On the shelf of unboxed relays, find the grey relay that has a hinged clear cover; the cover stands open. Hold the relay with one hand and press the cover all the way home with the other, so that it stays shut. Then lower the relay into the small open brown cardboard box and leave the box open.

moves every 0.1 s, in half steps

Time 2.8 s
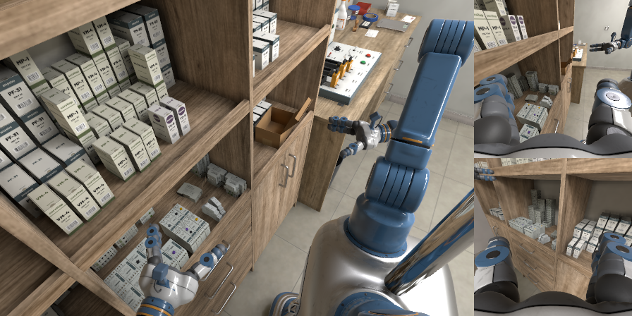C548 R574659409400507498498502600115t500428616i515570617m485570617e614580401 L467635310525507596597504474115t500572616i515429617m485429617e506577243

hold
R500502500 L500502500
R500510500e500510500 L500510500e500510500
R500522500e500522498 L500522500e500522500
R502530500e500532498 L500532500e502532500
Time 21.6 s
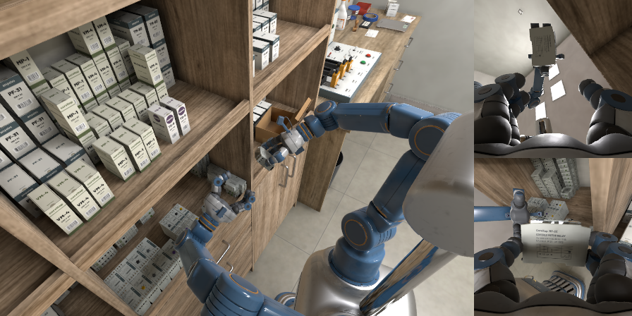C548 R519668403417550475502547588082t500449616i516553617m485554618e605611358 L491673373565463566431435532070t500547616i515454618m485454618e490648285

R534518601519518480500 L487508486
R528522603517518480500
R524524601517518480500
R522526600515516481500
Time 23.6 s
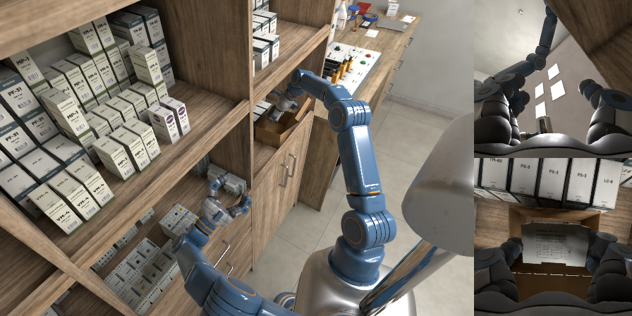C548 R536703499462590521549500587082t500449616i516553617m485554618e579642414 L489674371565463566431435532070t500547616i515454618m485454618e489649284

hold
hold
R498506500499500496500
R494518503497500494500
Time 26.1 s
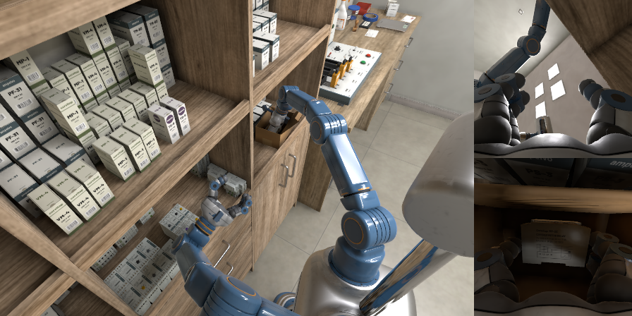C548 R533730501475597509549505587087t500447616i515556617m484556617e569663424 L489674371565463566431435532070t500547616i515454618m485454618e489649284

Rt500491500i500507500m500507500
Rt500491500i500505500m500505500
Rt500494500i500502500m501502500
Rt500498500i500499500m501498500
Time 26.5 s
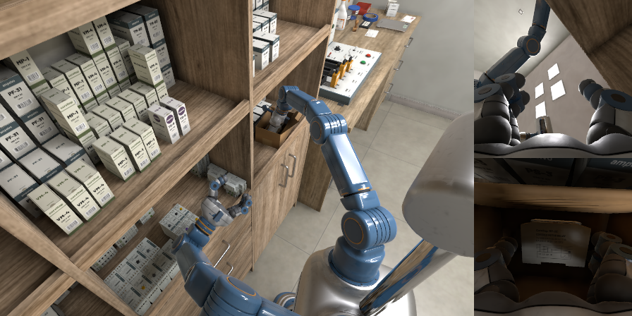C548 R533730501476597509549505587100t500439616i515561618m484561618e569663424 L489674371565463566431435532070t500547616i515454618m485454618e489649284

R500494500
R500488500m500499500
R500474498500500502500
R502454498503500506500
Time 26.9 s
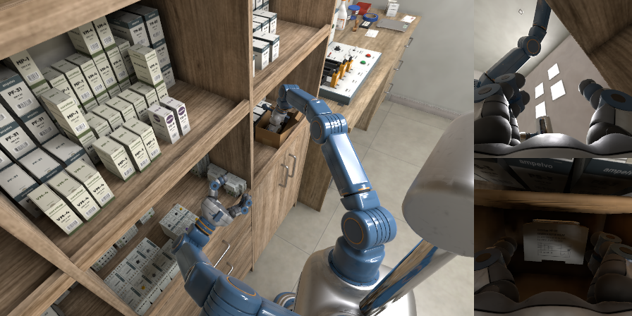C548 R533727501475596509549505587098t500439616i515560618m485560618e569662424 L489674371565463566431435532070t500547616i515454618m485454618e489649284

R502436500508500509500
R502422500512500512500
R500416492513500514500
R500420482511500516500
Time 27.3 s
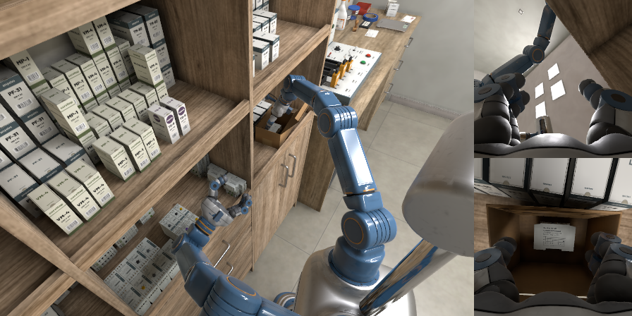C548 R533711501467593516549502587098t500439616i515560618m485560618e574649419 L489674371565463566431435532070t500547616i515454618m485454618e489649284

R497430466509498517500
R496440448505496515500
R496450436501496516500
R494458428499496515500
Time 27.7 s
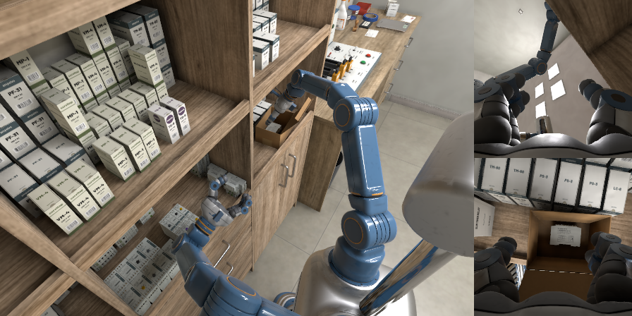C548 R532698490456587520547504588098t500439616i515560618m485560618e581634408 L489674371565463566431435532070t500547616i515454618m485454618e489649284

R493462422496496513500
R493462420497496515500
R494462426499496515500
R496466436498496511500
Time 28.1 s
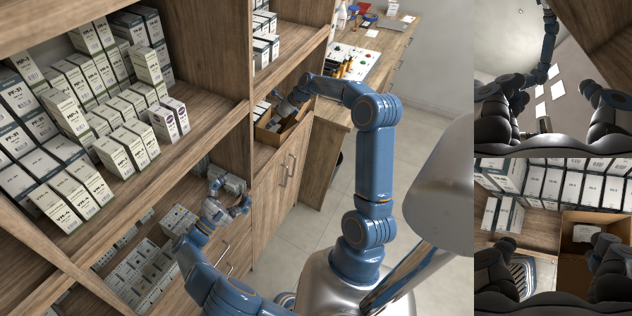C548 R531690473446582518544509589098t500439616i515560618m485560618e588623395 L489674371565463566431435532070t500547616i515454618m485454618e489649284

R496474450498496509500
R495484466497496507500
R499492482
R501496494
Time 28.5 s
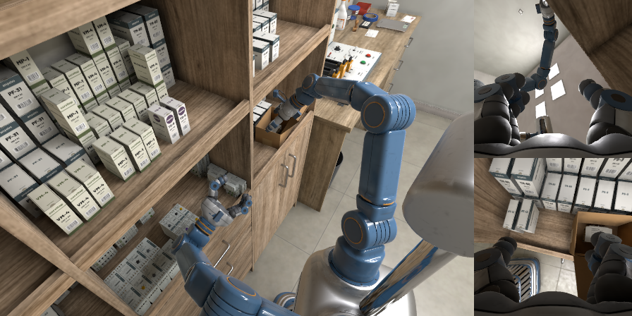C548 R530686465442580516541513590098t500439616i515560618m485560618e591619389 L489674371565463566431435532070t500547616i515454618m485454618e489649284

hold
hold
hold
hold
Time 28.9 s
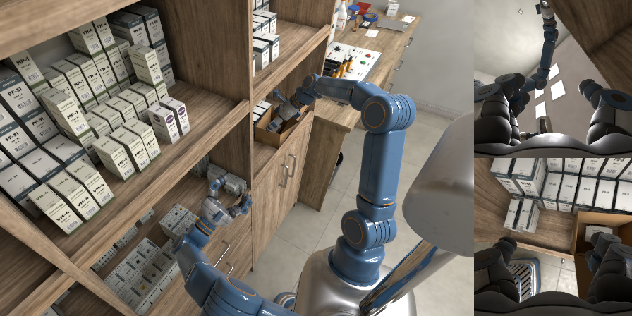C548 R530685465442580515541513590098t500439616i515560618m485560618e591619389 L489674371565463566431435532070t500547616i515454618m485454618e489649284

hold
hold
hold
hold
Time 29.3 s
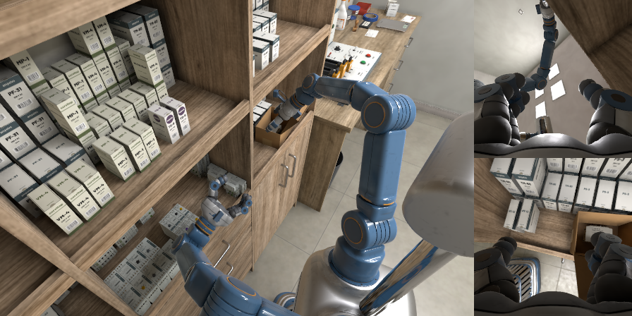C548 R530686465442580515541513590098t500439616i515560618m485560618e591619389 L489674371565463566431435532070t500547616i515454618m485454618e489649284

done
